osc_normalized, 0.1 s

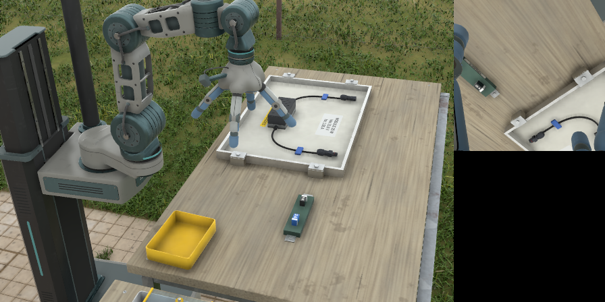R 500 -105 209, 0 0 -100, 0 100 0, 160, tips 0 -93 158, 118 0 143, 0 93 158, -118 0 144. Base. Camera 809 -1336 898, -23 82 -52, 97 25 -4

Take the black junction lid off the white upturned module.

[0.000, 0.000, 0.000, 0.000, 0.000, 0.000, -1.00, 0.000, 0.000, 0.000, 0.006, 0.000, -0.007, 0.000, 0.000, 0.000, 0.000, 0.000, 0.000, 0.000, 0.000, 0.000]
